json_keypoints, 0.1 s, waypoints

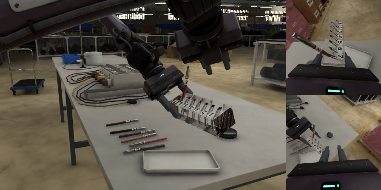R 515 -243 269, 59 52 -62, 79 -51 33, 27. L 506 -116 138, 42 -68 -60, -90 -23 -37, 60. Camera 211 -708 349, 27 93 -26, 96 -28 0
{"right": {"points": [444.2, -304.9, 343.3, 496.3, -230.7, 261.3, 533.7, -254.7, 276.9]}, "left": {"points": [455.1, -34.8, 210.8, 469.7, -125.0, 123.3, 541.6, -106.9, 153.1]}}

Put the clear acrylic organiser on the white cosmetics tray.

{"right": {"points": [443.8, -305.5, 343.3, 495.9, -231.2, 261.3, 533.3, -255.3, 276.9]}, "left": {"points": [417.3, -56.2, 203.7, 453.2, -144.6, 123.1, 511.4, -111.1, 142.5]}}
